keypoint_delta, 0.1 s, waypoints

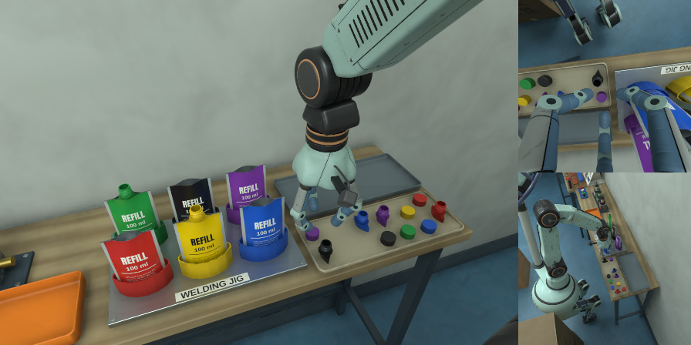R 86 414 415, 0 100 -1, -94 0 33, 40, tips 0 -28 146, 24 14 147, -24 14 146. Camera 523, -3 61 79, 100 4 0

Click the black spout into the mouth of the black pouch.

R518540498506500506494500494t500500499i500500500m500500500
